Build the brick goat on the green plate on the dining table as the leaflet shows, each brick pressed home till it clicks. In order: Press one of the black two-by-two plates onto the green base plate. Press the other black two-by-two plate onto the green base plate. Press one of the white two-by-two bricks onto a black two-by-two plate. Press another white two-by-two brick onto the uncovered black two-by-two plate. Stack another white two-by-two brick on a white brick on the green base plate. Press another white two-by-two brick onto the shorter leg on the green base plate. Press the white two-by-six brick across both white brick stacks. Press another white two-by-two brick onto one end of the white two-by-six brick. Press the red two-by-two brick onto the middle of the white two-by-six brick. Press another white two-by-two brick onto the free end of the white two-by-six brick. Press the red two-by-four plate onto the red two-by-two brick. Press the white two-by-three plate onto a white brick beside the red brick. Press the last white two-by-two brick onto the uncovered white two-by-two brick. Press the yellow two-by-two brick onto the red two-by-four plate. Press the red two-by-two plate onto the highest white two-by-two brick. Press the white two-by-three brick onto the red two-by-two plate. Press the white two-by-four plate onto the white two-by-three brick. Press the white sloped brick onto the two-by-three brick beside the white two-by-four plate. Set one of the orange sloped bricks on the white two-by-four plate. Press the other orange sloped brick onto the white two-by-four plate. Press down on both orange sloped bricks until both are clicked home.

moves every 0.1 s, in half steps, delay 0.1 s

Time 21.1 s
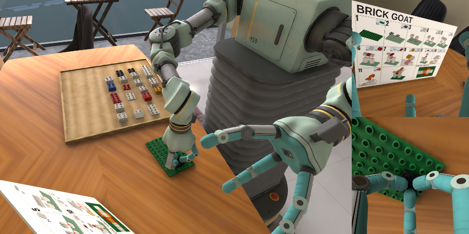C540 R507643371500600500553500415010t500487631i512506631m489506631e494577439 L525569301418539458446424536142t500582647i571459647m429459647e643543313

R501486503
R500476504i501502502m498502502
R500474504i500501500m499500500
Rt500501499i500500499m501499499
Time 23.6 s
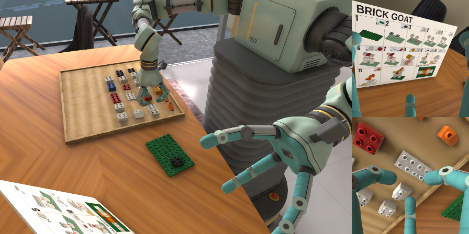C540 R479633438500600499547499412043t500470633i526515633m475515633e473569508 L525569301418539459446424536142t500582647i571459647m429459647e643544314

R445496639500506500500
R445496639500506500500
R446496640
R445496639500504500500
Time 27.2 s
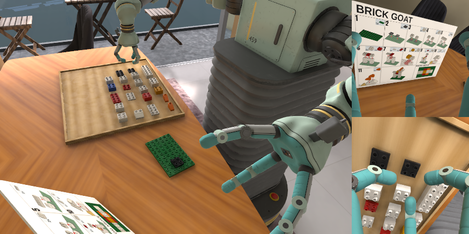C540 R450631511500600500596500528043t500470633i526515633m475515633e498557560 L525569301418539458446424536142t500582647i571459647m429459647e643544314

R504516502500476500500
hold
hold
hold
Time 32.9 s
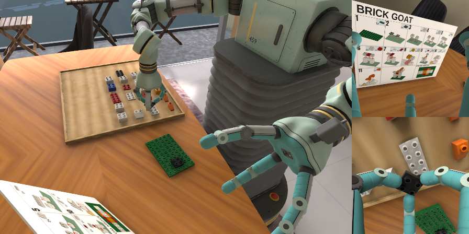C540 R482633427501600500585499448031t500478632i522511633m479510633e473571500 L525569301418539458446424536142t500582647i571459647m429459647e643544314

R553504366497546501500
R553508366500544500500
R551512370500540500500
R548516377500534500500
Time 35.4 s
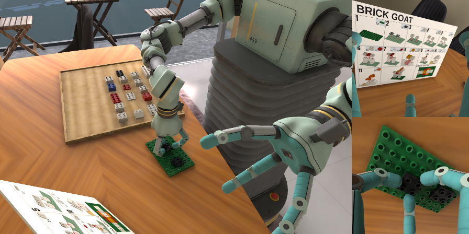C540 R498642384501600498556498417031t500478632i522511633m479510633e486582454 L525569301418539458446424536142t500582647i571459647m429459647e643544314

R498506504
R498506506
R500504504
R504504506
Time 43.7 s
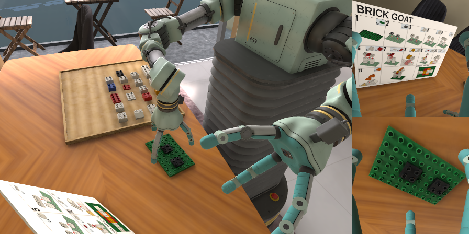C540 R498635384500600500556500417142t500421647i568539647m432540647e485577453 L525569301418539458446424536142t500582647i571459647m429459647e643544314

R487478516500502500500t500510500i491495500m509494500
R479478524t500506500i491495500m509494500
R470480535500504500500t500505500i490494500m510494500
R461484544500504500500t500505500i490494500m510495500
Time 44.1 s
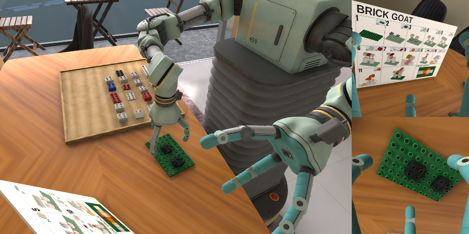C540 R496632386500600500555500417114t500434647i556532647m444532647e483575455 L525569301418539458446424536142t500582647i571459647m429459647e643544314

R453488554500506500500t500506500i490494500m510495500
R446490560500508500500t500507500i490494500m510495500
R445492563500508500500t500508500i490494500m510494500
R442492564500510500500t500509500i490494500m510494500
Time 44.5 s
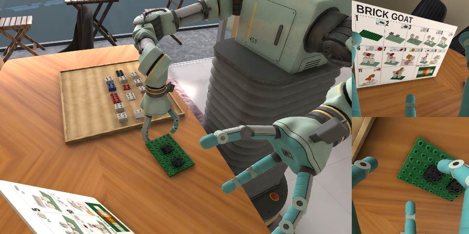C540 R488630395500600500552500415091t500441647i544525647m456526647e479573463 L525569301418539459446424536142t500582647i571459647m429459647e643544314

R442494564500510500500t500509500i490494500m510494500
R440494564500510500500t500509500i489494500m511494500
R442494564500510500500t500510500i490494500m511494500
R441494566500510500500t500512500i495497500m505497500
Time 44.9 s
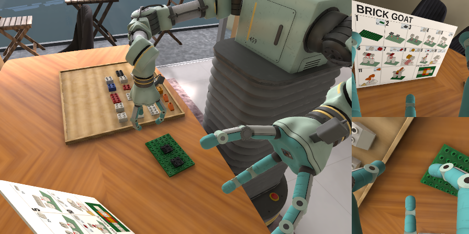C540 R479629404500600500548500412065t500452647i532518647m468519647e475572474 L525569301418539459446424536142t500582647i571459647m429459647e643544314

R441494566500510500500t500512500i496498500m504497500
R441496566500510500500t500512500
R442494564500510500500t500508498i487493496m513493496
R442494564499510502500t500503500i499500500m501500500
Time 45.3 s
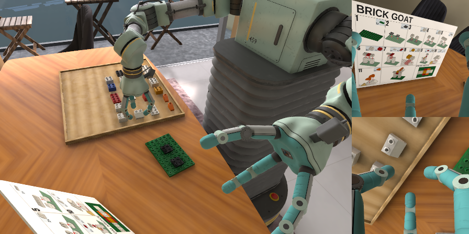C540 R469628415500600500543500410047t500467647i527515647m473515647e473571484 L525569301418539458446424536142t500582647i571459647m429459647e643544314

R442494564499508502500t500501500m499501500
R443496563500508500500
R447496558500506500500t500501500
R451498553500506500500i501500500
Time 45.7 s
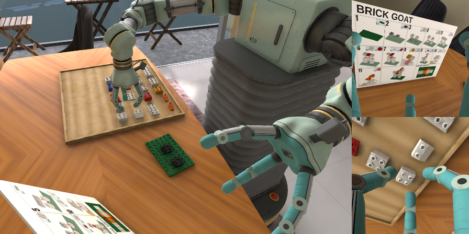C540 R460627424500600500538500408044t500469647i526515647m475515646e472569493 L525569301418539458446424536142t500582647i571459647m429459647e643544314

R458500547500506500500
R462504543
R470508535
R477512529
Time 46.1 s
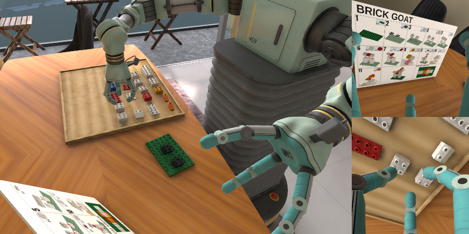C540 R453626432500600500536500407045t500469647i526515647m474515646e472568499 L525569301418539458446424536142t500582647i571459647m429459647e643544314

R484516522
R489516515
hold
R498508504
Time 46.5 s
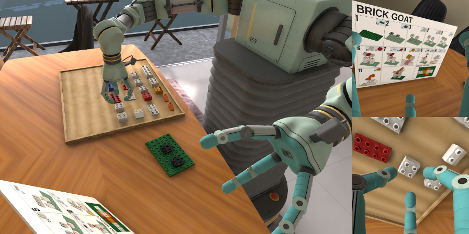C540 R450628435500600500535500406045t500469647i526515647m474515646e472569502 L525569301418539458446424536142t500582647i571459647m429459647e643544314

hold
hold
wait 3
R503518503499502502500
R503534503
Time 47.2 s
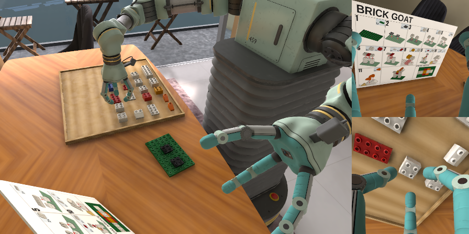C540 R450629435500600500535500406045t500469647i526515647m474515646e472569502 L525569301418539458446424536142t500582647i571459647m429459647e643544314

R502548505
R501552503
R501546503
R501536503
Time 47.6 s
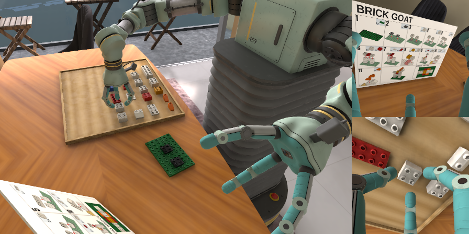C540 R450635435500600500535500406045t500469647i526515647m474515646e473573502 L525569301418539458446424536142t500582647i571459647m429459647e643544314

hold
hold
R500504500
hold
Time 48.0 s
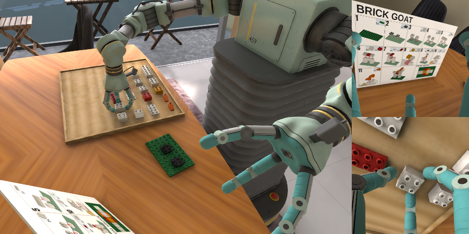C540 R450639435500600500535500406045t500469647i526515647m474515646e474575502 L525569301418539458446424536142t500582647i571459647m429459647e643544314

hold
R501502503
Rt500505500i495497500m504497500
hold
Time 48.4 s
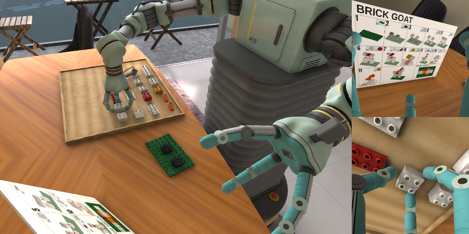C540 R450639435500600500535500406044t500469647i526515647m474515646e474575501 L525569301418539458446424536142t500582647i571459647m429459647e643544314

Rt500505500
Rt500505500i495497500m504498500
Rt500505500i499500500m500501500
Rt500501499i498499499m501500499
Rt500505498i491495496m508496497
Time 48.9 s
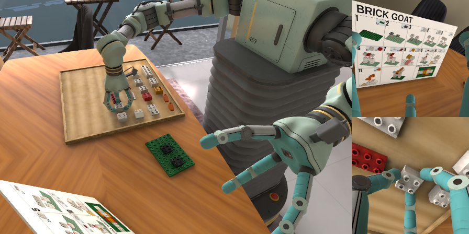C540 R450639435500600500535500406035t500476647i522512647m477513647e474575501 L525569301418539458446424536142t500582647i571459647m429459647e643544314

Rt500510495i484491492m516491493
Rt500514494i481489490m520489491
hold
Rt500512495i482491491m518490491
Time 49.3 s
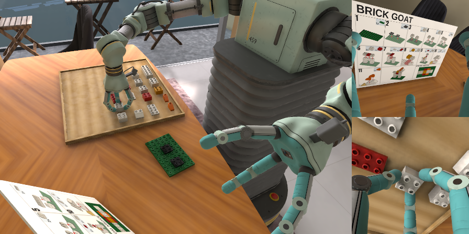C540 R450639435500600500535500406031t500477646i521511646m478512646e474575501 L525569301418539458446424536142t500582647i571459647m429459647e643544314

hold
hold
R501482503m518491492
R505464498
R521446481
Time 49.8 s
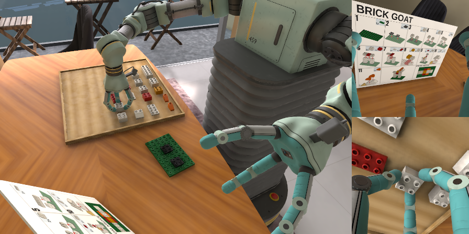C540 R450639435500600500535500406031t500478646i521511646m478512646e474575501 L525569301418539458446424536142t500582647i571459647m429459647e643544314

R542444457500498500500
R566458428500494500500
R584476405500492500500i481492492
R596492393500488500500
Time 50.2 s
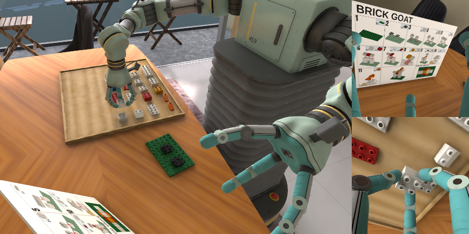C540 R453631431499600500535500406031t500478646i521511646m479512646e473571498 L525569301418539458446424536142t500582647i571459647m429459647e643544314

R602500389498488499500
R605504388497486501500
R605504388497486501500e523516390
R605504388497486501500
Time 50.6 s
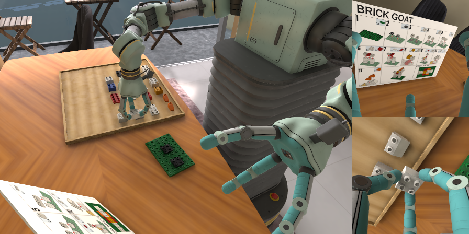C540 R470630412499600499542500409031t500478646i520511646m478512646e474572483 L525569301418539458446424536142t500582647i571459647m429459647e643544314

R603504387498486499500
R603504387500486500500
R602504389499486502500
R600504395499488502500
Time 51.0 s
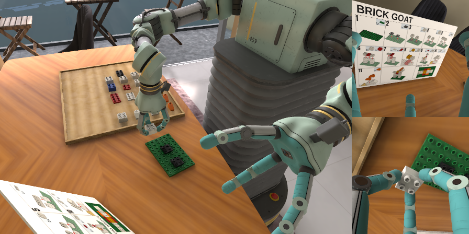C540 R487630393499600499549499413031t500478646i520511646m478512646e479574464 L525569301418539458446424536142t500582647i571459647m429459647e643544314

R593508400497490501500
R579516416
R563524434498494499500
R542530457
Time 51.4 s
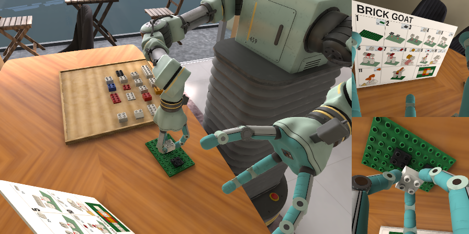C540 R502631376499600499554500416031t500478646i520511646m478512646e488575446 L525569301418539458446424536142t500582647i571459647m429459647e643543314

R523530477i481493491m519491491
R509522493
hold
R501506503
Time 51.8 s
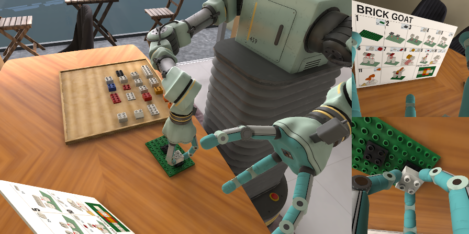C540 R507636371499600499555499417031t500478646i520512646m478512646e493577441 L525569301418539458446424536142t500582647i571459647m429459647e643543313

hold
hold
hold
R504506502
R506510502498498499500
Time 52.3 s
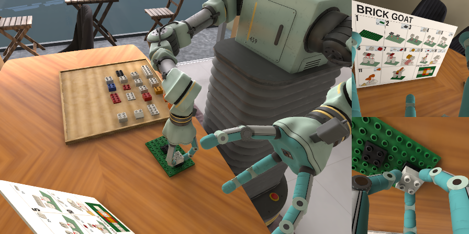C540 R507636371499600498555499417031t500478646i520512646m478512646e493578441 L525569301418539458446424536142t500582647i571459647m429459647e643543313

R506512502498496499500
R503510503
R498506504
R496504505
